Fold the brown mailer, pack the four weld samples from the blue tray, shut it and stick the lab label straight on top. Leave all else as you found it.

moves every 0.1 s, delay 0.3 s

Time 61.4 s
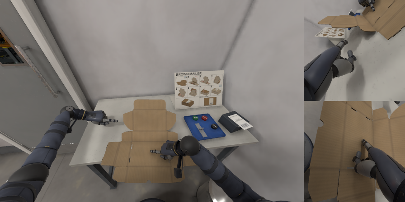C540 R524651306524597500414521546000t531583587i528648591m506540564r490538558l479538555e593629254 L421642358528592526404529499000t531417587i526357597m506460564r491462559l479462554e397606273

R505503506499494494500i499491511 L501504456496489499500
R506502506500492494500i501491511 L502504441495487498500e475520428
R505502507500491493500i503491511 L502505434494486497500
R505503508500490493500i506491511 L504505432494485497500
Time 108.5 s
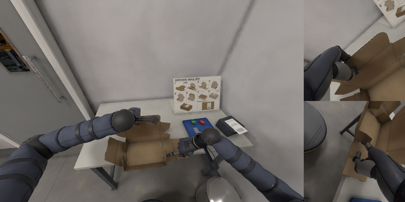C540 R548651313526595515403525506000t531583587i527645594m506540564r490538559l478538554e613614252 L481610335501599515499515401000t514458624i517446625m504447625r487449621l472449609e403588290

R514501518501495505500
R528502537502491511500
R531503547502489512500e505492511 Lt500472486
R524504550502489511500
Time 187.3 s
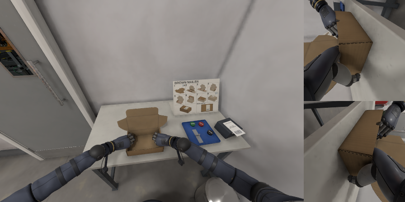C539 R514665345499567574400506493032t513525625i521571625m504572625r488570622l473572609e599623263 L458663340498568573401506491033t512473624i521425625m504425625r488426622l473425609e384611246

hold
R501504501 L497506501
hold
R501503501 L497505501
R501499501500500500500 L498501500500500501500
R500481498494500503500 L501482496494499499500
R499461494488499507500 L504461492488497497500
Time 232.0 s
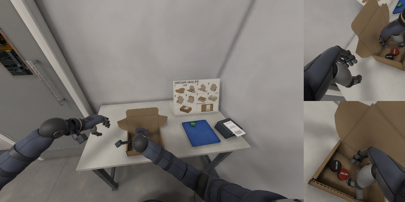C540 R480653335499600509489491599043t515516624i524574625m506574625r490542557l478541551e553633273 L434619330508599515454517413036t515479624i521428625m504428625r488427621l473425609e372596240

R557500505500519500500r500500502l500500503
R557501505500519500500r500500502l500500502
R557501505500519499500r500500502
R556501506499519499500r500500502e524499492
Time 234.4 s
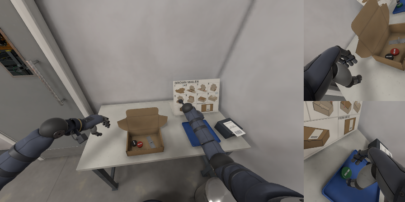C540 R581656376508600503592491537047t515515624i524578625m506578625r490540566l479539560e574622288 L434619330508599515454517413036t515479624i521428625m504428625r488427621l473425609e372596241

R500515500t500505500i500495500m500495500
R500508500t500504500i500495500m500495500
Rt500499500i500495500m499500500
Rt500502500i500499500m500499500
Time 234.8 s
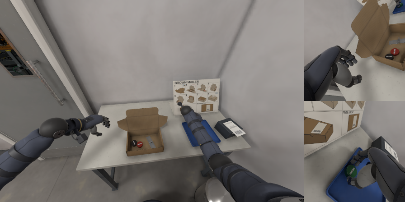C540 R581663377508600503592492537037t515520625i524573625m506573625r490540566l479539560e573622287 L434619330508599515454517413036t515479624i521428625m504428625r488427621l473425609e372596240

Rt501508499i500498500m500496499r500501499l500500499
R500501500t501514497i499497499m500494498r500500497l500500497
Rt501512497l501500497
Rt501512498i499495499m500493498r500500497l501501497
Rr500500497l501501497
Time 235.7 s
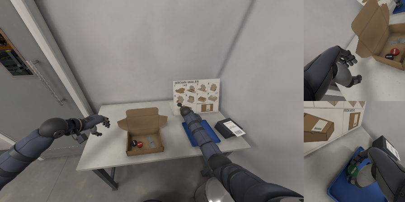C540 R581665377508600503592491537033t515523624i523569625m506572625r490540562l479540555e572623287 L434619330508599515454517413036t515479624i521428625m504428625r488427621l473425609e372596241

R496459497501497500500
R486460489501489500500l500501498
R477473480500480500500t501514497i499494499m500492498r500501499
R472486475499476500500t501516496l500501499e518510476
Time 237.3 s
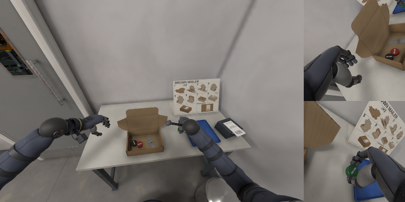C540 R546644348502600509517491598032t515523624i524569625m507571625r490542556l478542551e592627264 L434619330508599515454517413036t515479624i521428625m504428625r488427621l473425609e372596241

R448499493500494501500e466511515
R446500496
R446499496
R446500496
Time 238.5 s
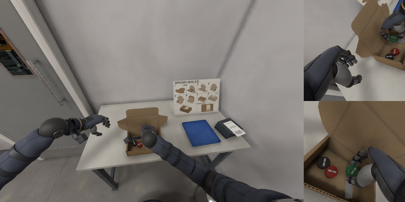C540 R489653338500600509488491599032t515523624i524569625m507571625r490542556l478542551e562632274 L434619330508599515454517413036t515479624i521428625m504428625r488427621l473425609e372596240

hold
hold
hold
hold
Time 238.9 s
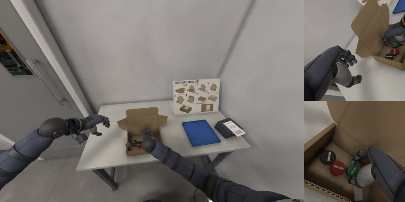C540 R489664339499600509488491599032t515523624i524569625m507571625r490542556l478542551e563633272 L434619330508599515454517413036t515479624i521428625m504428625r488427621l473425609e372596241

Rt500512498i499495499m499494499r500501500 L500496509499493500500i500499500r500502500l500502500
R500499500t500504500i500498500m500498500 L500491519498487500500t501495499i500502500m500502500
R500497500t500499500i500501500m500501500r500499500 L501489523498484500500t500498500
R500491500t500498500i500502500m501502500r500499500 L501490523498484501500t501494499i500503500
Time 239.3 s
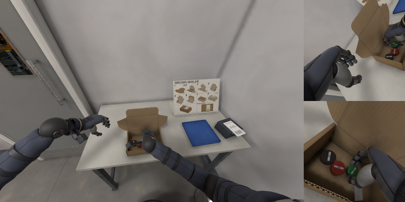C540 R489664339499600509488491599032t515523624i524569625m507571625r490542556l478542551e563633272 L434619330508599515454517413036t515479624i521428625m504428625r488427621l473425609e372596241

R501473497t500497500i500504500m500503500 L501489522498484501500t500501500i500499500
R503457494t500496500i500504500m500504500 L501489521499484501500i501500500
R514454493499499503500t500493500i500509500m500506500r500500503l500499503 L501489521499484501500
R527462494498498506500r500499503e525495502 L501490520498485501500
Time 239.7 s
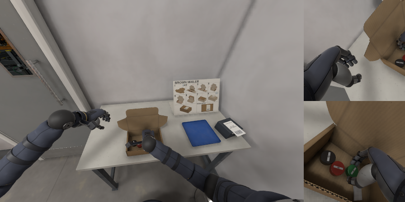C540 R489663339499600509488491599035t515521625i524570625m507572626r490542556l478542551e563633272 L434616338505599514472515405031t515476624i521430625m504429625r488429621l473427609e378600251

R542476497498497509500r500499507l501498506e544494492 L501493513499491501500
R552489499498497512500l501499503e557493481 Li499500500
R555493499498497514500e563488474
R553493500498496515500r500500502l500500502 L500500499500500500500
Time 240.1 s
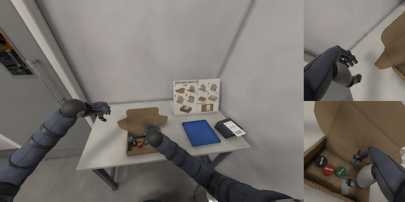C540 R495645336494600508487491599049t515514625i524578625m507579626r490541558l478541553e568631274 L434611348501599511497511401032t515476624i522430625m504430625r488429621l473427609e386601264

R548492503497496516500r500500502
R543492506496497517500t500501500r500500502
R540491507496497517500l500500502
R538491506497497517500
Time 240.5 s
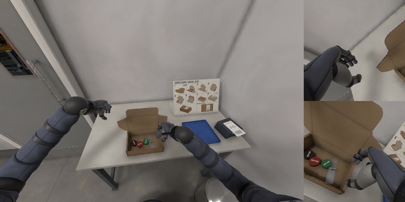C540 R517640336474597504483491598052t515513625i524580625m507580626r490540564l478540556e593626264 L434610349500599511500511401032t515477624i521430625m504430625r488429621l473427609e386601266

R537490506497497517500
R535491506497497516500m499500500
R522494505498499510500l501500500
hold
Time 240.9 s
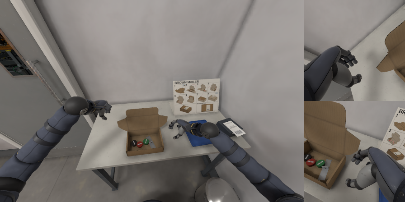C540 R534636338451587498480492598051t515514625i524580625m507580626r490540566l478539559e612614254 L434610349500599511500511401032t515477624i521430625m504430625r488429621l473427609e386601265

hold
hold
hold
hold
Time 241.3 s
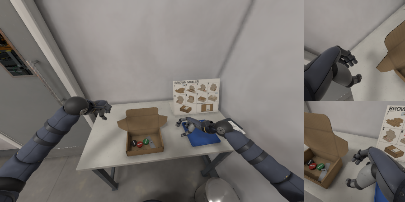C540 R543633340438579494480491597051t515514625i524580625m506580626r490540566l479539559e619607251 L434610349500599511500511401032t515477624i521430625m504430625r488429621l473427609e386601265

L501499499
hold
hold
hold
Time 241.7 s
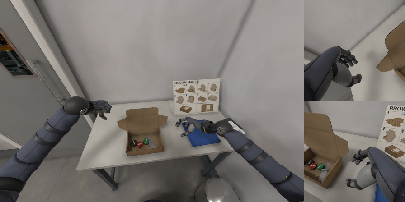C540 R543633340439579494480491598051t515514625i524580625m506580626r490540566l479539559e619607251 L434610349500599511500511401032t515477624i521430625m504430625r488429621l473427609e386601266

hold
Rt500499500i500501501m500501500
Rt500494500i499508501m500505500r500500503l500499501
Rt500485501i498517501m500513501r499501525l501496513
Rt500479499i498518499m499521500r497526550l499509538
Rt500481497i498516497m498521499r497555550l495542546
Rr499558528l491562529
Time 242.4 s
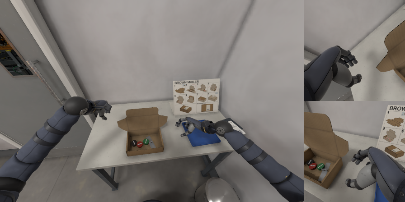C540 R543633340439579494480491598055t515512625i524583626m506581626r490540566l479539560e619607251 L434610349500599511500511401032t515477624i521430625m504430625r488429621l473427609e386601265

Ri499505499r500541506l494553504
Ri500502500r501516499l499524495
Rr500508499l501508496
Rr500504499
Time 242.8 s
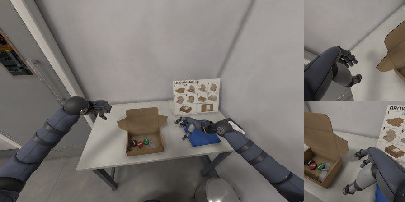C540 R543633340439579494480491598096t515490623i521604624m504605625r487587623l474576610e619607251 L434610349500599511500511401032t515477624i521430625m504430625r488429621l473427609e386601265

Rl500502499
hold
hold
hold
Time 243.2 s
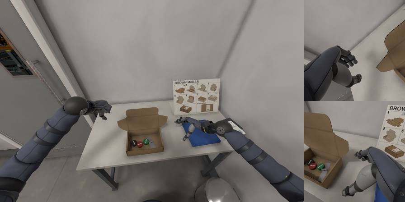C540 R543633340439579494480491598096t515488622i521605624m504606625r488605622l473601604e619607251 L434610349500599511500511401032t515477624i521430625m504430625r488429621l473427609e386601266

Rl500501500
hold
Rl500502499
hold
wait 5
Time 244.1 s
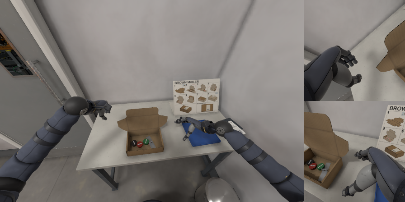C540 R543633340439579494480491598096t515488622i521605625m504606625r488607622l472605602e619607251 L434610349500599511500511401032t515477624i521430625m504430625r488429621l473427609e386601266

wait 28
R497497512501501505500t500506502i500497501m500497500r500497500l500498501 L516501501
R494494524502503510500t500518502i500489501m500489500r500489500l500492504 L532502504
R494494530502504511500i500488500m500488500r500488500l500492504 L539503506
R494494530502504511500t500512500i500490499m500488500r500488500 L539503506
R493493529503503511500t500510499i500491499m500488500r500488500l500494503 L538504504
R492493528503504511500t500511500i500487500m500488500r500488500l500488503 L537503504
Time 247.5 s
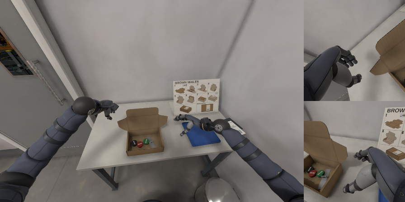C540 R541631347431573497483488598083t515499625i521596626m504599625r488599622l472599605e616610254 L443610350500599511500511401032t515477624i521430625m504430625r488429621l473427609e390602269

R492493528503504511500t500507500i500488500m500488500r500488500 L537504504
R493493529503504511500t500505500i500495500m500495500r500495500l500493501 L538505505
R493494529502504511500i500497500m500495500r500495500l500495500 L538505505
R493495527502504511500t501503500i500498500m500499500l500495500 L535504504
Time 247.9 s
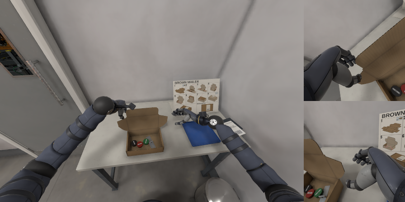C540 R537628360420560503491482598054t515513624i521582625m504584625r488584622l472588609e609616260 L460612352500599511500511401032t515477624i521430625m504430625r488429621l473427609e402605278

R495496516t501511499i500493500m500497500 L521502502
R498498505501501502500t500503500i500498500m500499500 L507500500
Rt500497500i500501500m500499500
hold
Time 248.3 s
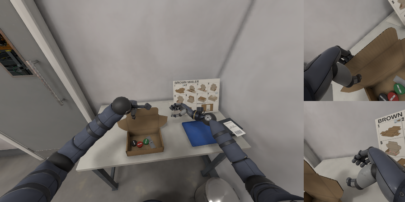C540 R534625372412547509499478598045t515517624i521577625m504578625r488578622l472580609e599621267 L475614354500599511500511401032t515477624i521430625m504430625r488429621l473427609e414606284

hold
Rt500499500
L499501500
hold
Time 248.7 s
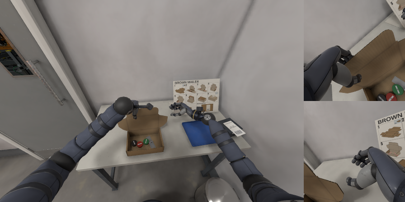C540 R534625372412546510499478597045t515517624i521576625m504577625r488577622l472580609e597622268 L476614354500599511500511401032t515477624i521430625m504430625r488429621l473427609e416606285

L499500500
hold
hold
R498501499 L504501501t500496500i500504500m500505500r500504500l500505500
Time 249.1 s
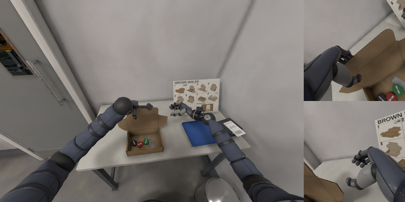C540 R534625372412546510499478597045t515517624i521577625m504577625r488577622l472580609e597622268 L475614354500599511500511401032t515477624i521430625m504430625r488429621l473427609e415606285

R495501499 L507501501
R493501499 L509501500i500504500m500505500r500504500l500505500
R493501499 L508501500t500497500i500504500m500505500r500504500l500505500
R493502499 L505501501i500504500m500505500r500504500l500505500
R494502499 Lt500497500i500504500m500505500r500504500l500505500
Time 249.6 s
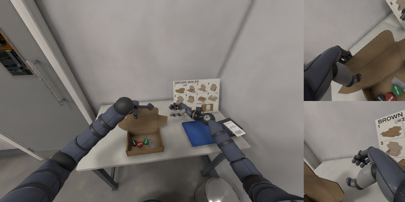C540 R533625372412546510499478598045t515517624i521577625m504577625r488577622l472580609e597622268 L477615355500599511500511401026t515474624i521433625m504433625r488432621l473430609e416606285

R494501498 L500500500t500497500i500504500m500505500r500504500l500505500
R494501498 Lt500497500i500504500m500505500r500504500l500505500
R494502499 Lt500497500i500505500m500505500r500504500l500505500
R493502499 Lt500497500i500505500m500506500r500504500l500505500
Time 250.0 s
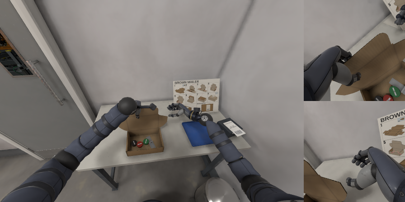C540 R530626372412546510499478597045t515517624i521577625m504577625r488577622l472580609e596623268 L479615355500599511500511401018t515471624i521437625m504439625r488437621l473436609e418607286

R493502499 L500504500t500496500i500505500m500506500r500504500l500505500
R494502499 L500507500t500496500i500505500r500504500l500504500
R494501499 L499509499t499496500i500505500r500504500l500503500
R493501499 L500508499500499500500t499496501r500504500
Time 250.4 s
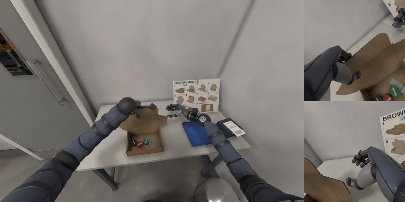C540 R528627371412546510499478597045t515517624i521577625m504577625r488577622l472580609e595623268 L479615355500599511500511401010t515468624i521442625m504445626r488441621l473442609e418607286

R493501499 L500505499500498500500t500496499i500503499m500502499r500507500l500504500
R494502497 L500502500500496500500t502485494i500508496m500506497l500504500
R497502489 L500501500500495500500t504474488i499514493m500509495
R499501481 L501501500500496500500t504471486i499515493m501509495r501504498
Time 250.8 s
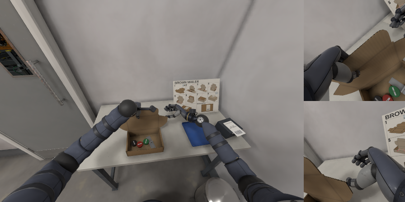C540 R524627371412546510499478597045t515517624i521577625m504577625r488577622l472580609e594624268 L479618355500599511501511401001t515464625i521447626m504449626r488447621l473447609e418608285

R500500477 Lt504471486m501509495r501505498l500502499
R498501477t501498501 Lr501505497
R493501479 Li494511495m501508496
R488501481t501497501 Ll501502499
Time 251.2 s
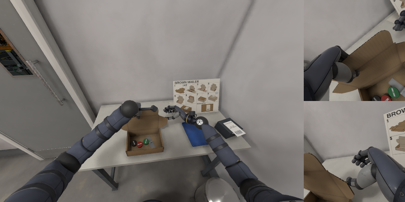C540 R523628366412546510499478597044t515518624i521577625m504577625r488577622l472580609e595625265 L479619355499599511506511401000t515463624i522450624m503450625r488451622l472450610e420609285

R483501485
R481501489t501495500
R486500494
Rt501494500
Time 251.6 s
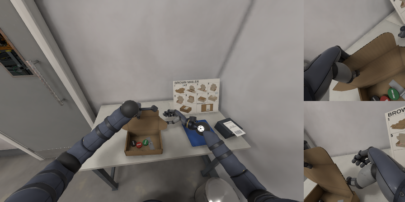C540 R521628357412546510499478597042t515519625i521577625m504577625r488577622l472580609e596626258 L479619355499599511506511401000t515464624i522451624m504451625r488450622l472449610e420609285

Lt506470486l502503499
Rt502496500
R498501500t501502500i500496500m500496500r500496500l500496500
R495501497500501500500t501504500m500495500r500495500l500495500
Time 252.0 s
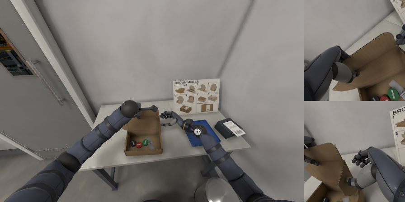C540 R516628354412546510499478597045t514517624i521577625m504577625r488577622l472580609e594628256 L479619355500599511506511401000t514463624i521451624m505451625r488450622l472449610e420609285

R492501494500502500500t501505500i500495500m500495500r500495500l500495500
R491500493500503500500t501504500i500496500m500495500r500495500l500495500
R491500494500504500500t501503500i500496500m500495500r500495500l500495500
R490500495500504500500t501503500i500496500m500495500r500495500l500495500
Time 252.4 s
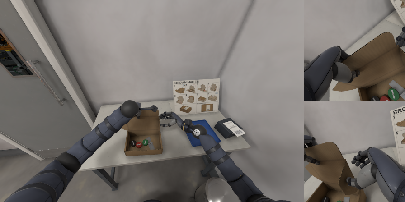C540 R515628353412546510500478597039t514519624i521573625m504573625r488573622l472576609e594628256 L479619355499599511506511401000t515463624i521451624m505451625r488450622l473449610e420608285

R489501496500503500500t501503500i500496500m500495500r500495500l500495500 L500500500501501500500
R489500498t501503501i500501500m500495500r500495500l500495500 L500500500501502500500
R488501500t501503501m499500500r500495500l500495500 L500500501500503500500
R488502501t501504501i500501500m500501500r500495500l500494500 L500500501500503500500
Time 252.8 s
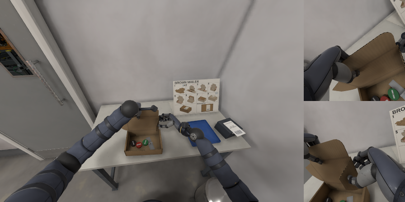C540 R511628351413546515505478597029t514524624i521570626m504567625r488567622l472569609e588631252 L479619355499599511506511401000t515463624i521451624m505451625r488450622l473449610e420608285

R488503502t501501500i500499500m500498500r500499500l501499500 L500500501500502500500e495498500
R488503503t502506498i500495499m500496499r500498499
R489504503m500496499
Rt501506498i500496499m500497499l500499500
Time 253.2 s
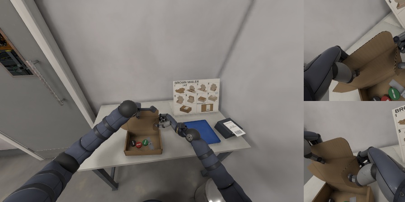C540 R507629351413546515505478597025t514529625i521571625m504567626r488563622l472563609e584633251 L479619355500599511501511401000t515463624i521451625m505451625r488451622l473450609e418608285

Ri500497500 Lt507470486i499511495m500508496
Rt500503500i500497500m500498500
Rt500504499m500498499
Rt501505499i500496499m500497499l500499500
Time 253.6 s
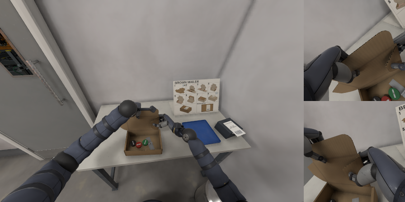C540 R504630352413546515505478597017t515533623i521566625m504563625r488561621l473564609e580634252 L479619355500599511500511401000t515463624i521450625m505451625r488451622l473450609e418608285

Rt501507499i500495499m500496499
Rt501507498i500494498l500499500
Rt501508498i500493499m501495499r500499500l500499500
Rt500508497i500492498m501494498l500498500
